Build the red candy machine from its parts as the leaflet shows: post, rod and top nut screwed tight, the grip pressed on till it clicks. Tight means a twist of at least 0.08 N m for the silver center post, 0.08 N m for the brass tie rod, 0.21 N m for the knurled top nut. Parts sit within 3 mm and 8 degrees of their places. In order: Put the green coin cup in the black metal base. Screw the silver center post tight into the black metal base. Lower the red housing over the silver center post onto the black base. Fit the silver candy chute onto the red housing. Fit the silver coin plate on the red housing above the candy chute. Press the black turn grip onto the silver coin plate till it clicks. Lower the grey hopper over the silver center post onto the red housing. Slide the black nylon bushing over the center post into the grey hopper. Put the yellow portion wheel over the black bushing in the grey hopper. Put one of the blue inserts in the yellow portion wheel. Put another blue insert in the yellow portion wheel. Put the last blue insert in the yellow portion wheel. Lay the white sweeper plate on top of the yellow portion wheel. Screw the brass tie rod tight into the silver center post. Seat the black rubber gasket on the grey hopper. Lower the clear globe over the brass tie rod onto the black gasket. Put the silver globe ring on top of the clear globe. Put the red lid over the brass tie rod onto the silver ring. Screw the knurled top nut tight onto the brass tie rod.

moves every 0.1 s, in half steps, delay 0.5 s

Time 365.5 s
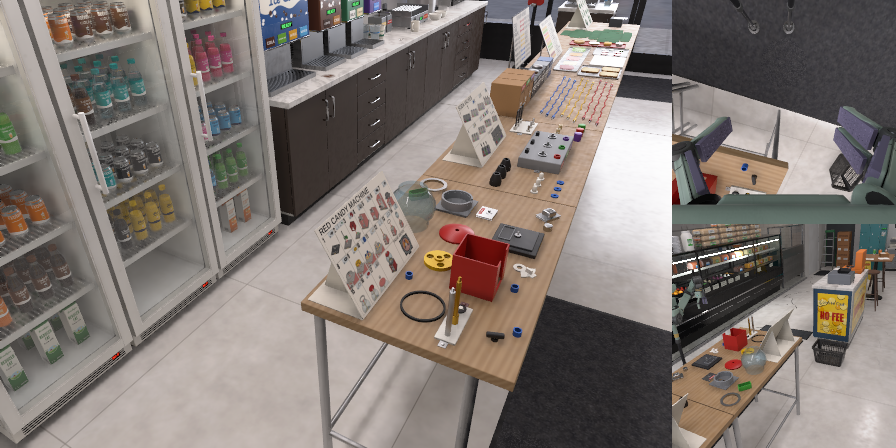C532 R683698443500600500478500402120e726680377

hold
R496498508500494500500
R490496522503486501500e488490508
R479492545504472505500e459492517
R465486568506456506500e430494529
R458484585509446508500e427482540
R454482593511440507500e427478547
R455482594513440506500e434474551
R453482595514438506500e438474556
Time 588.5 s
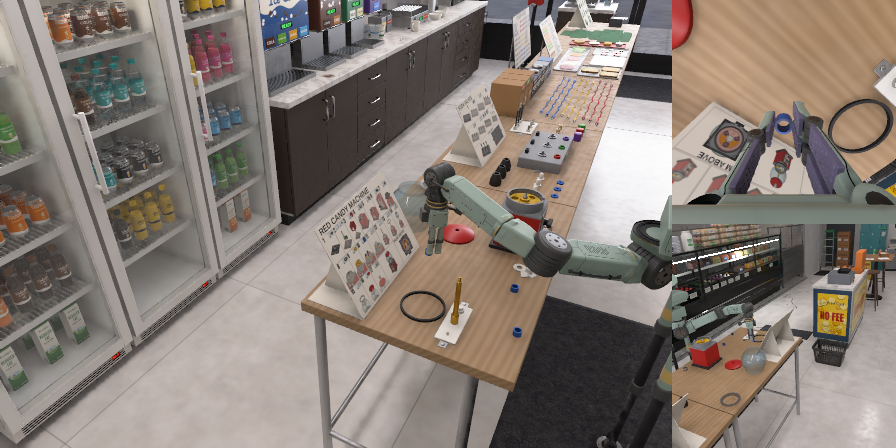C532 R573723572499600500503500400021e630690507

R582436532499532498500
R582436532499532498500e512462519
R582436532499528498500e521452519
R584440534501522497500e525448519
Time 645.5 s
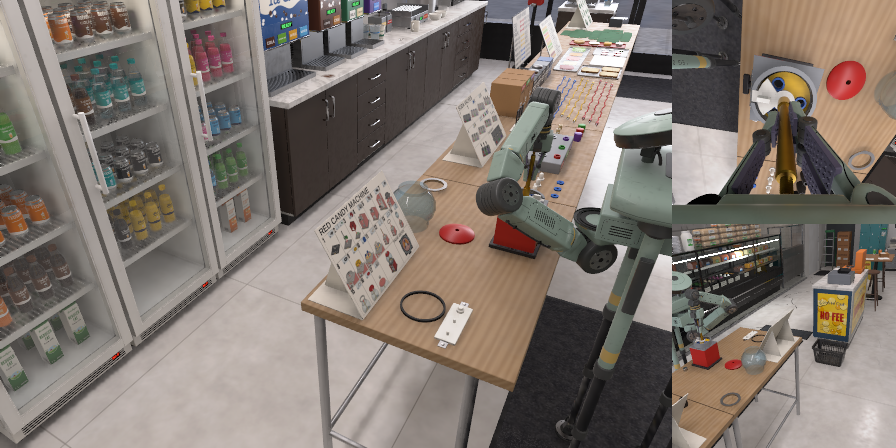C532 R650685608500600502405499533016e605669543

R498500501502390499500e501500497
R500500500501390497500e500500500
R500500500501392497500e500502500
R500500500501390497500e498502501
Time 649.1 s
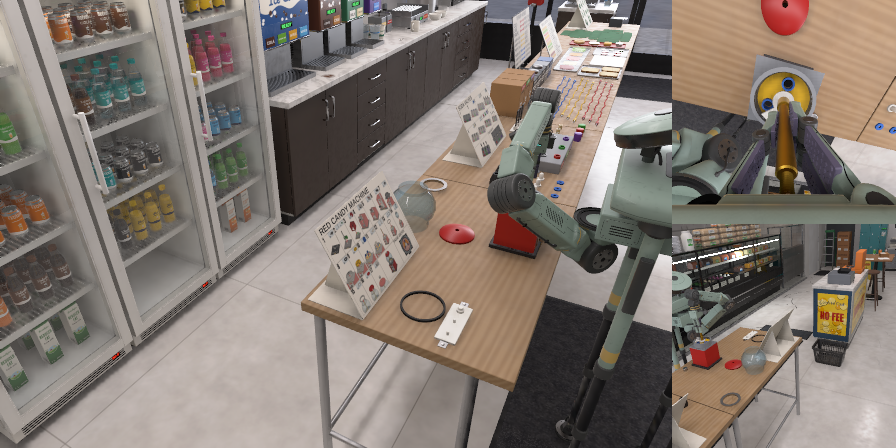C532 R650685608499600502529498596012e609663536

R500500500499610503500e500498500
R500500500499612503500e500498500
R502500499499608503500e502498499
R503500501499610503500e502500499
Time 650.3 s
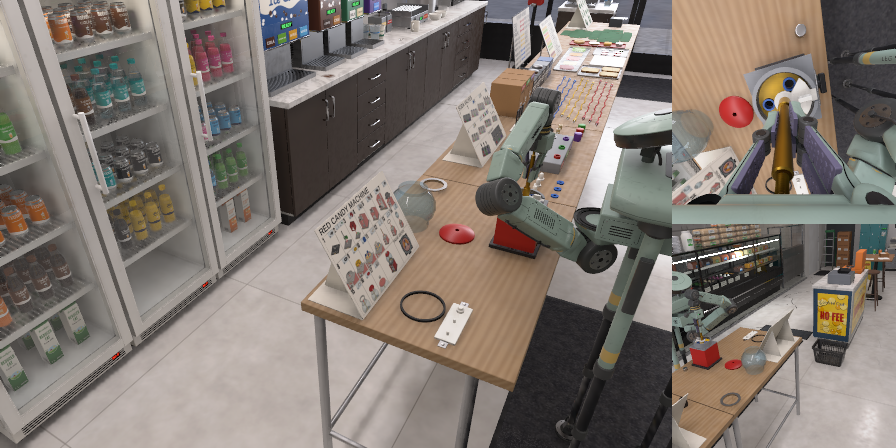C532 R650685608499600502544502410012e604669544

R501500497499610503500e499498498
R501500497499610503500e499500498
R501500497498610501500e502498499
R501500497498612501500e502498499
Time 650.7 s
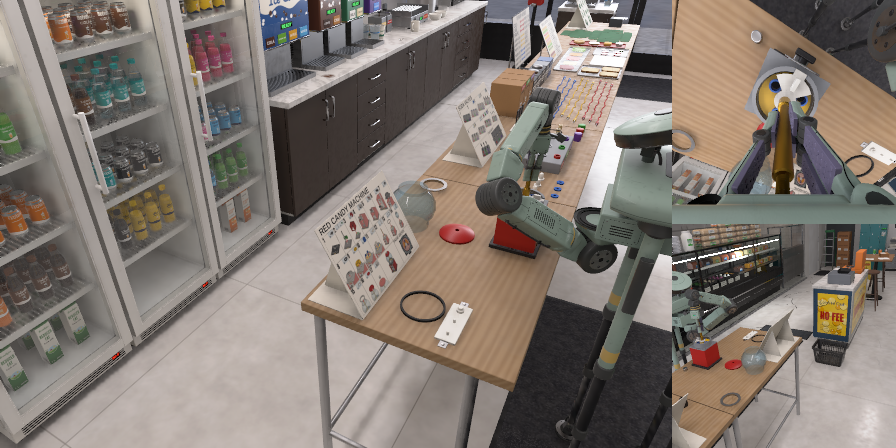C532 R650685608499600502466501406012e604669544

R501500497499610503500e502498499
R501500497499610503500e500500500
R499500498499602503500e502498499
R499500498499566503500e502498499
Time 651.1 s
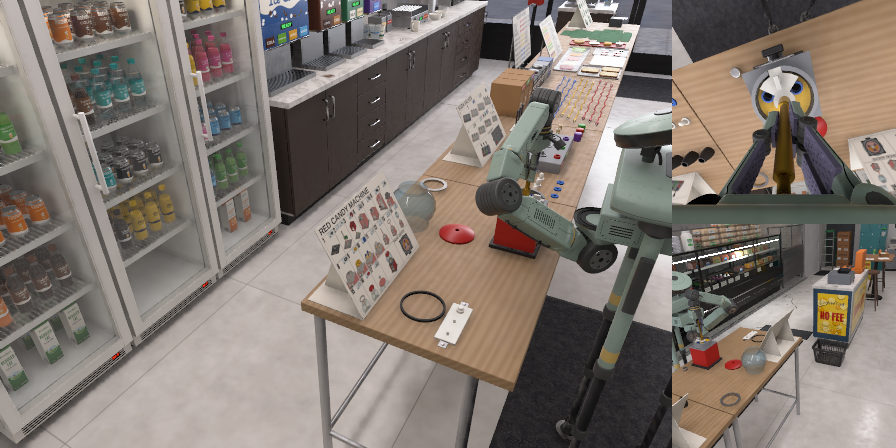C532 R650685608500600502409501459012e604669543

R500500500499526503500
hold
hold
R499500498500500500514
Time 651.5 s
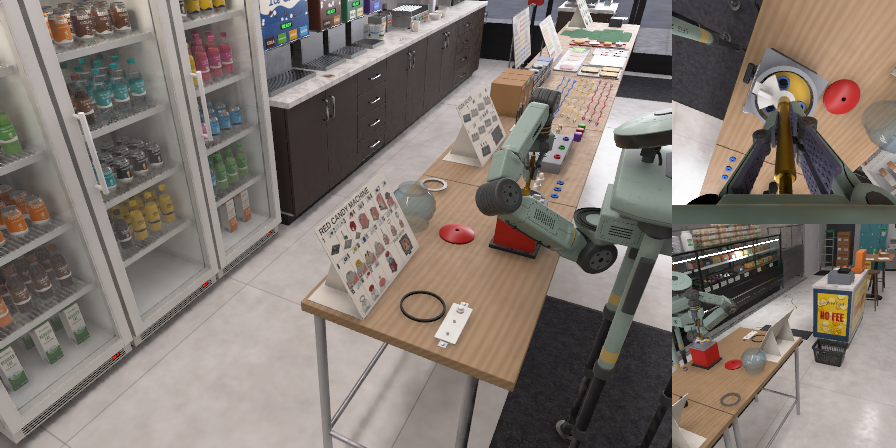C532 R650685608500600502403500525012e604669543

hold
hold
hold
R500500500500492500500
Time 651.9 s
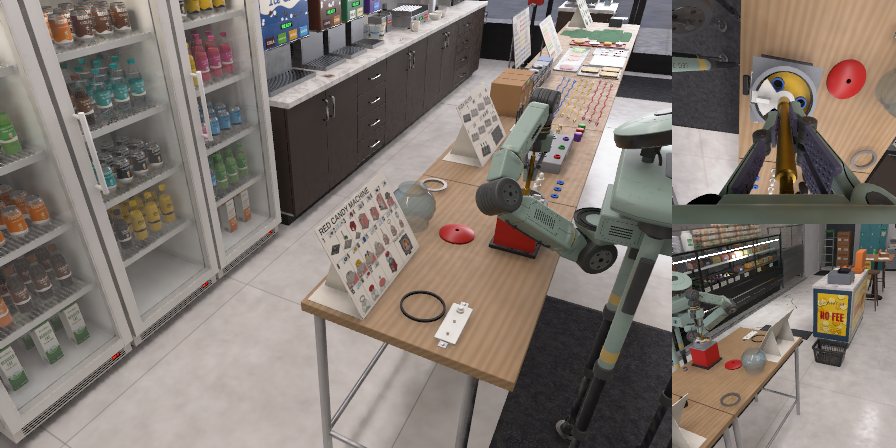C532 R650685608499600501407499536012e604669544

R500500500500454500500e507490489
R500500500502414499500
R502500499501394497500e533460454
R502498499501392497500e524472469
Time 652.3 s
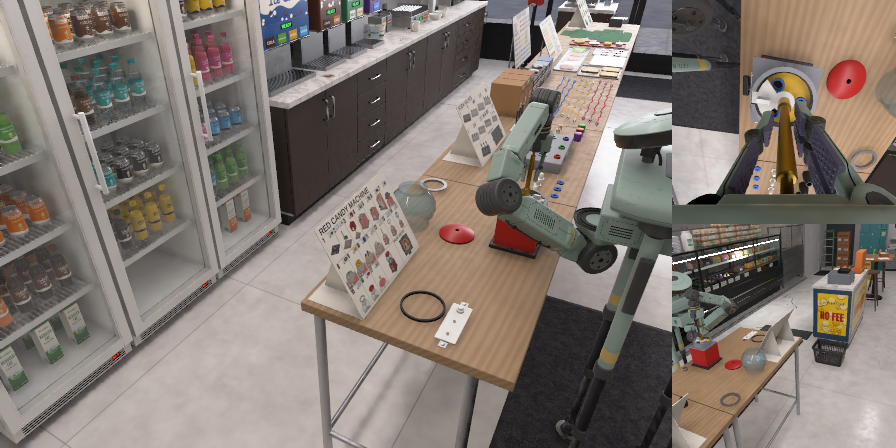C532 R650685608500600501407499536026e604669544

R500500500501388497500e509490489
R499500503501390497500e502500499
R498500501501392497500e500500500
R500500500499390498500e500500500
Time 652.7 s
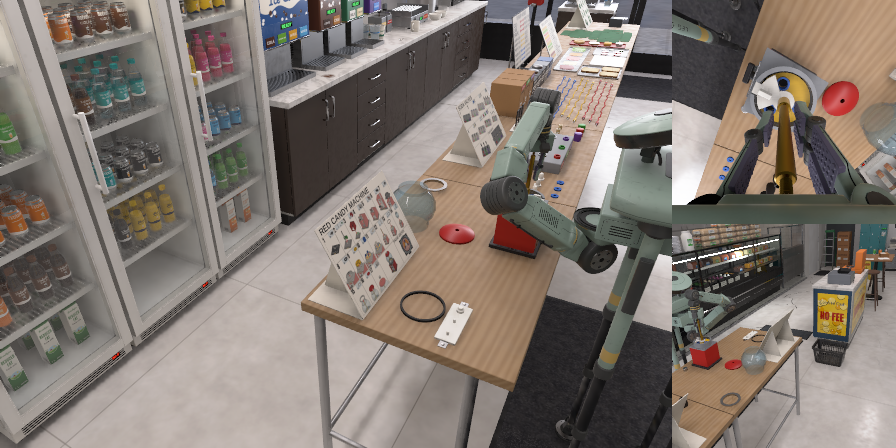C532 R650685608500600502403500476026e608664538

R500500500499392498500e500500500
R500500500501390497500e500502500
R500500500502388499500e498502501
R500500500502390499500e498500501
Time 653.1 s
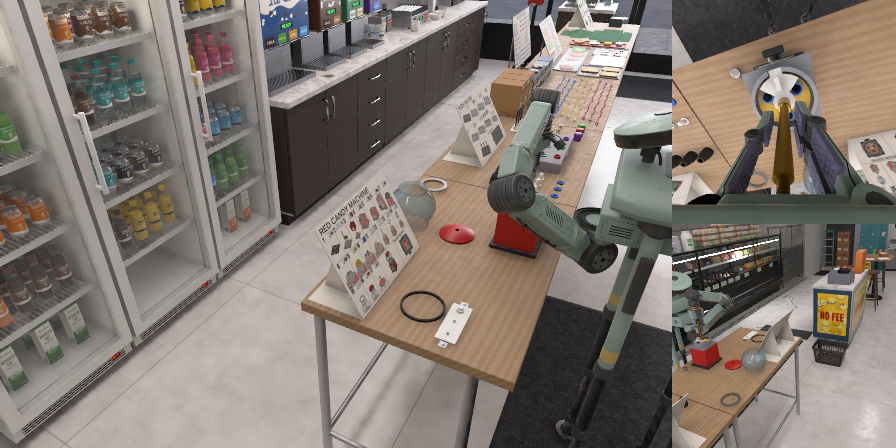C532 R650685608500600502441501419026e610663536

R500500500501390497500e500500500
R500500500501392497500e500500500
R500500500499392498500e501500502
R500500500499392498500e501500502
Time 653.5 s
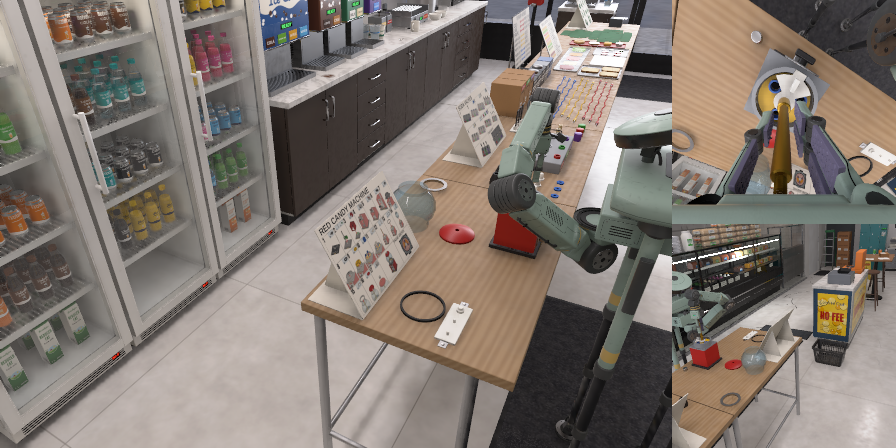C532 R650685608499600502527502404026e610663536

R500500500501390497500e500502500
R500500500501390497500e498502501
R500500500501390497500e498500501
R500500500499390498500e500500500
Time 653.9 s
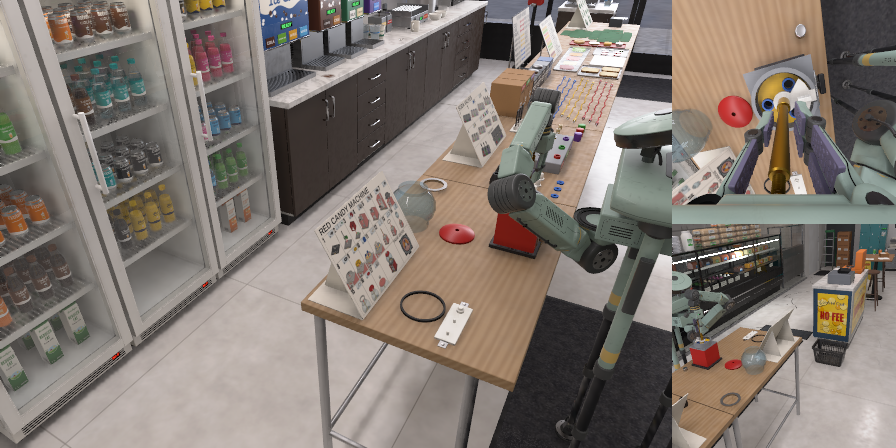C532 R650685608499600501588501452026e610663536

R500500500500388500500e500500500
R500500500500390500500e501500502
R500500500501390497500e498500501
R500500500501398497500e498502501
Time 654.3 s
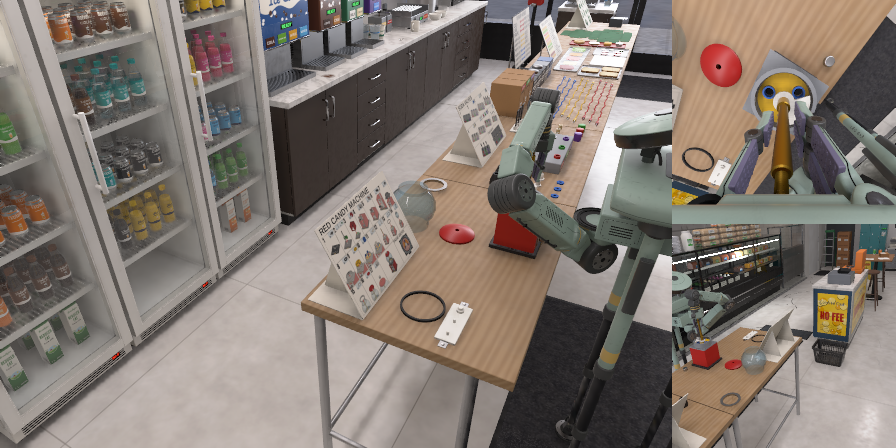C532 R650685608500600502596500529026e610663536

R500500500500434500500e500500500
hold
R500500500500496500500
R500500500500500500474
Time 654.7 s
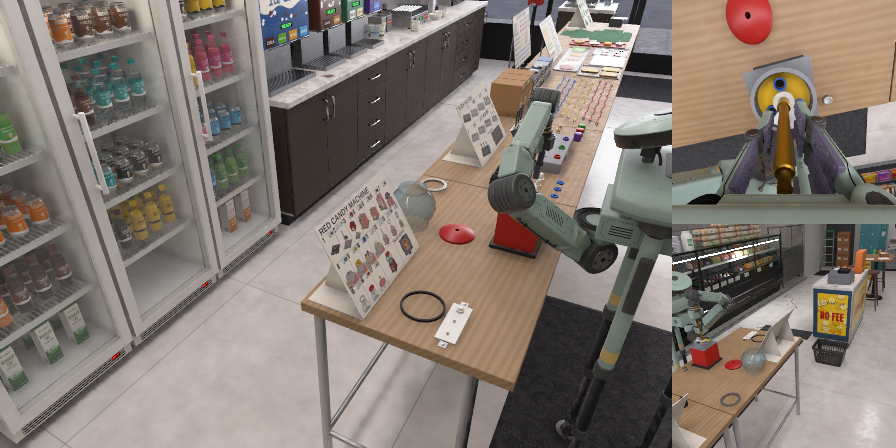C532 R650685608500600502546499589026e610663536

hold
hold
hold
hold
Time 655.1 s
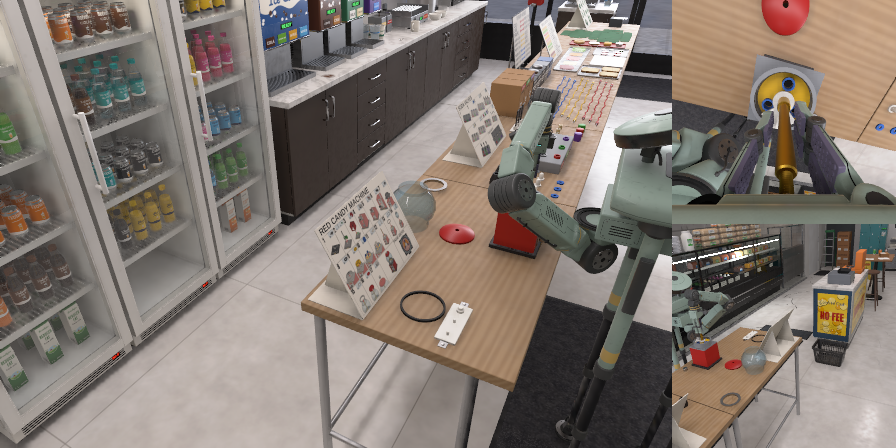C532 R650685608499600501527499596026e610663536

hold
hold
hold
R500500500500508500500
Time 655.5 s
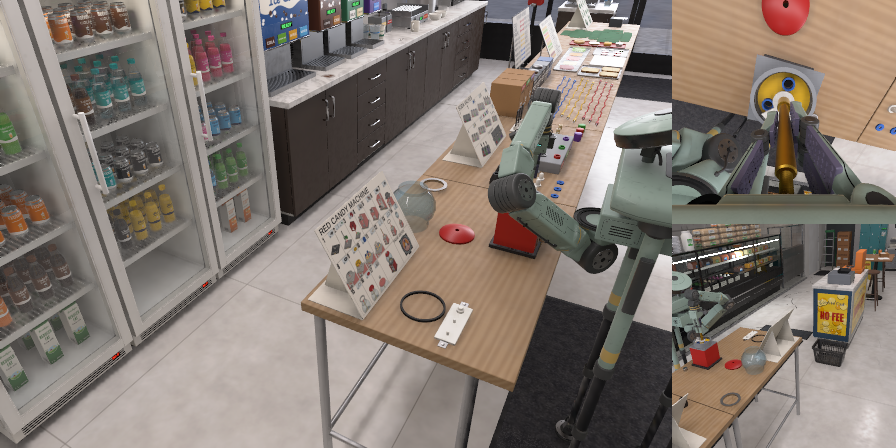C532 R650685608499600501527499596013e610663536

R500500500500544500500
R500500500500586500500
R500500500500606500500e471534541
R500500500499610503500e490512516
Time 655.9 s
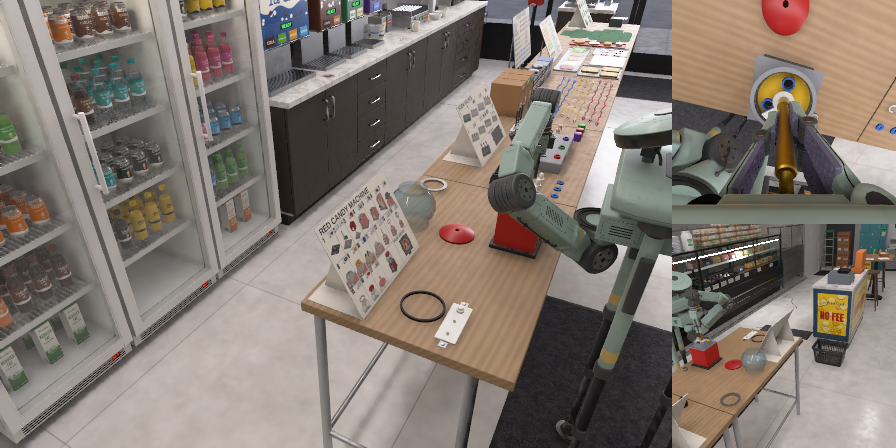C532 R650685608499600501528499596012e610663536

R500500500501610502500e500502500
R500500500501612502500e500500500
R500500500499610503500e500498500
R502500499499610503500e500498500
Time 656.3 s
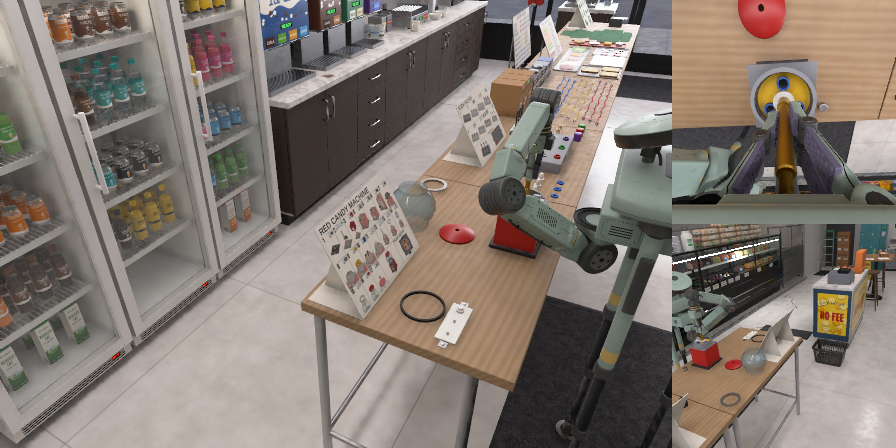C532 R650685608500600501577499564012e604669543

R503500501499608503500e502500499
R502500499498612501500e500500500
R502500499498612501500e500500500
R502500499499610503500e500500500
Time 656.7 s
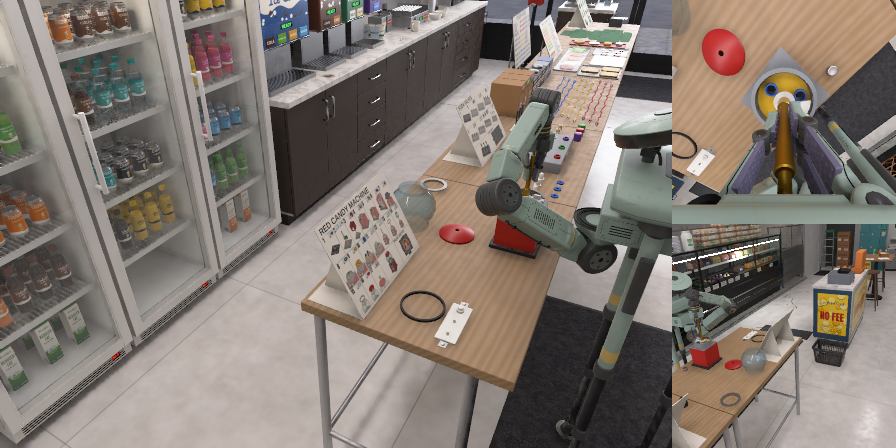C532 R650685608499600502600501498012e604669543

R504500499499610503500e500500500
R504500499499610503500e500498500
R504500499498610501500e501498497
R504500499498610501500e501500497
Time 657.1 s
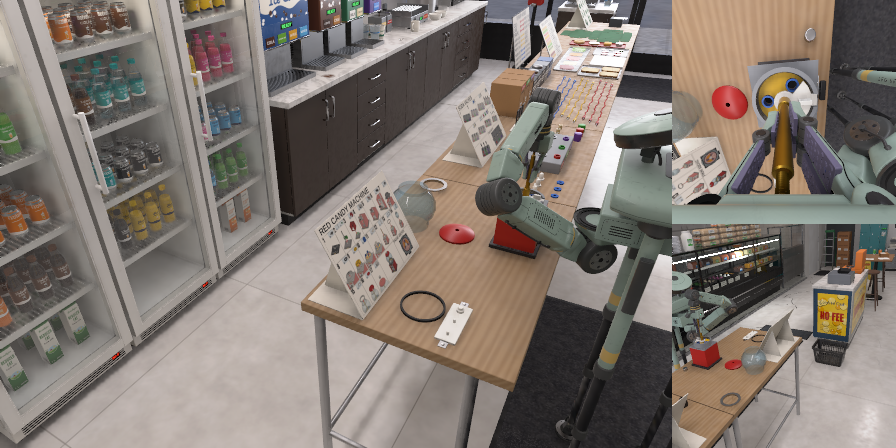C532 R650685608499600502569502427012e604669544

R503500497498610501500e499500498
R503500497499612503500e499500498
R503500497499610503500e499500498
R501500497498610501500e501500497
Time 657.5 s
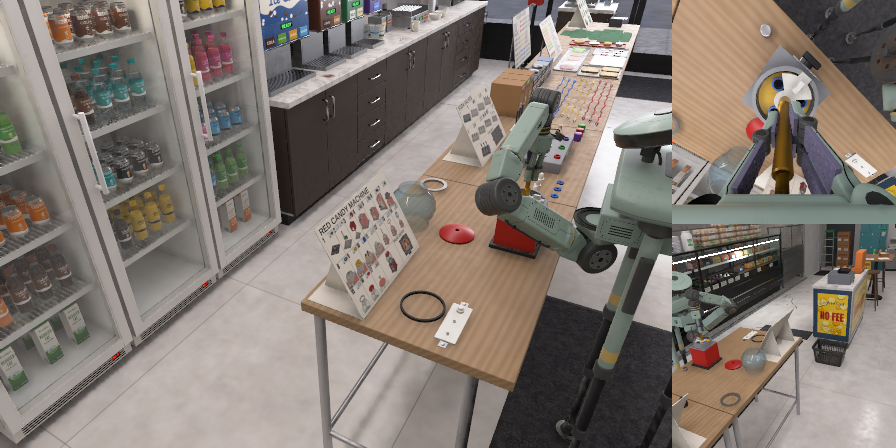C532 R650685608499600502486501401012e604669544

R501500497498610501500e499500498
R501500497499610503500e500498500
R501500497499612503500e500498500
R501500497499604503500e502498499
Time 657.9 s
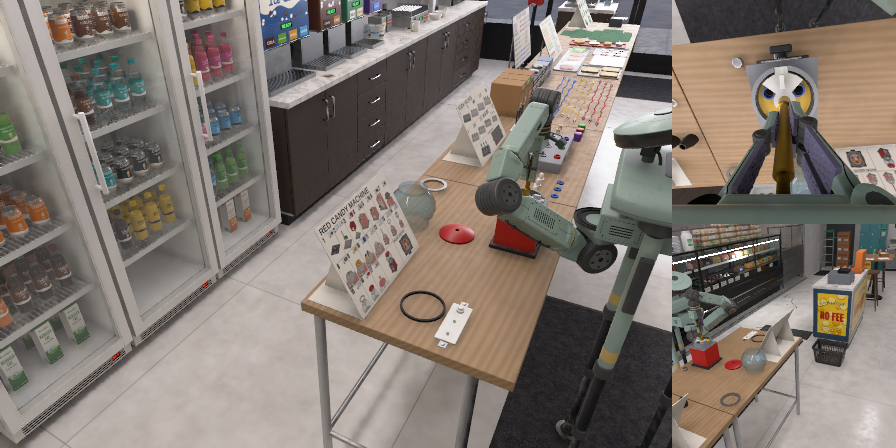C532 R650685608499600502419500441012e604669544

R501500497498568501500e502498499
hold
hold
hold
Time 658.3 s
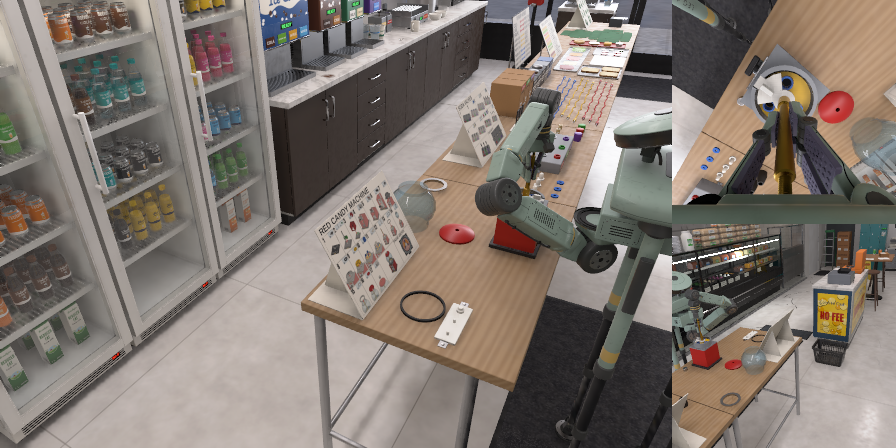C532 R650685608500600502400499507012e604669544

R499500498500500500514
hold
hold
hold
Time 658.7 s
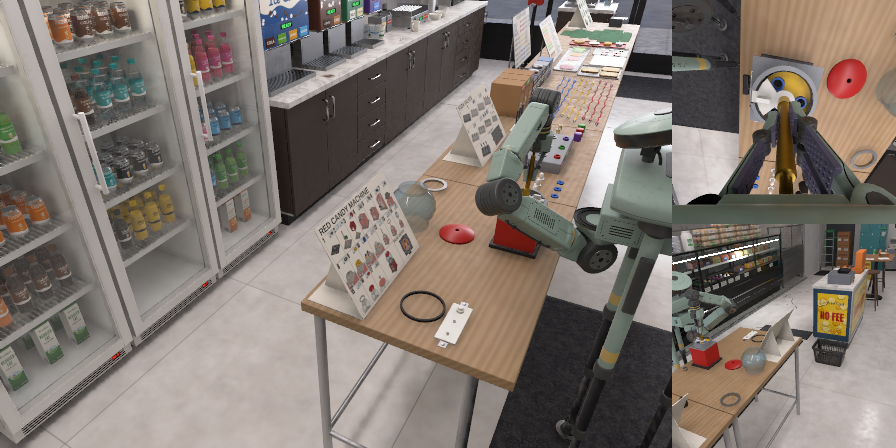C532 R650685608500600502407499536012e604669544

hold
hold
R500500500500476500500e504494494
R500500500500436500500e515482481
R500500500499406498500
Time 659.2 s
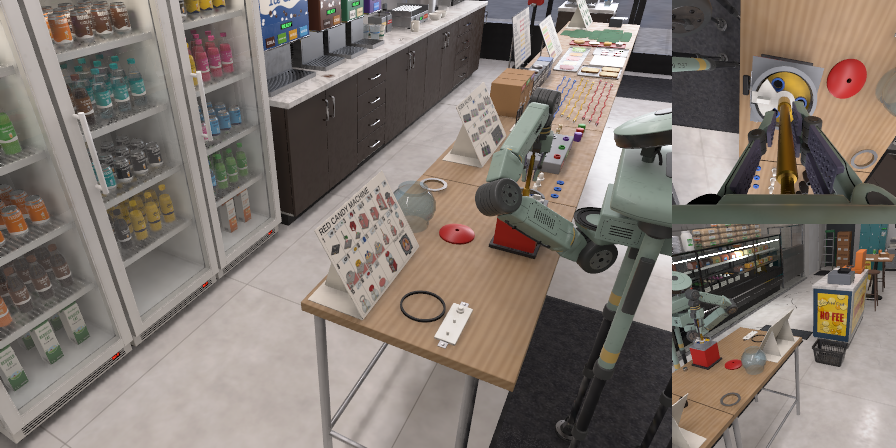C532 R650685608500600502407499536026e604669543

R500500500501394497500e532462456
R500500500501396497500e519478475
R500500500501394497500e506494494
R500500500499394498500e500500500
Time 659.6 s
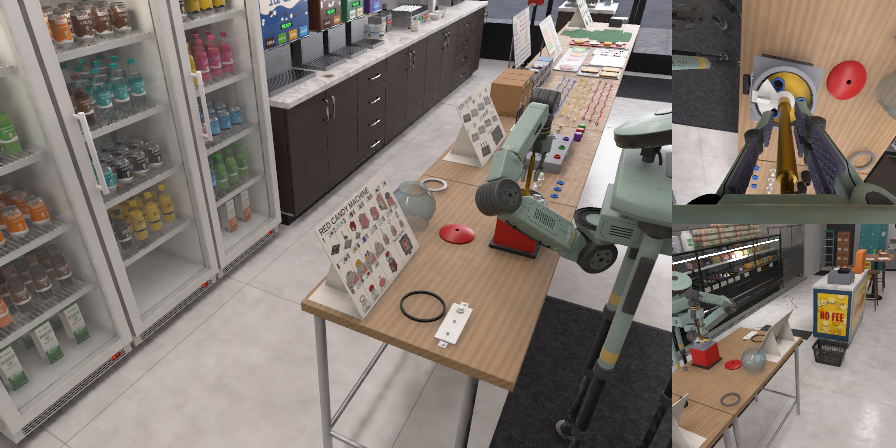C532 R650685608499600502401499516026e605668542

R500500500499394498500e501500502
R500500500502392499500e500500500
R500500500502394499500e500502500
R500500500501396497500e498502501
